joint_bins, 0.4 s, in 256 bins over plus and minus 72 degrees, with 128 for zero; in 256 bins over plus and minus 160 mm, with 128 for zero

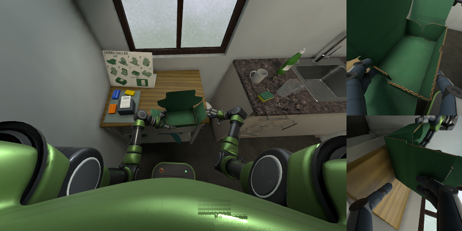R joints 25 8 81 32 -86 -103, 546 -229 73, 31 89 -32, -5 35 93, 49, tips 0 -34 146, 12 32 147, -12 33 147. L joints 1 -5 94 58 -99 14, 481 48 62, 50 -63 -59, -83 -55 -10, 123, tips 0 70 145, 12 -74 145, -12 -66 147. Torso joints 677. Base. Camera 96 2 864, 47 2 -88, 4 -100 0

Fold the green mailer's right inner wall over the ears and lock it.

111 115 151 112 138 148 100 128 128 128 128 128 128 128 128 128 128 128 128 128 128 128 218 128 129 128 128 128 128 128 128 128 128 128 128 128
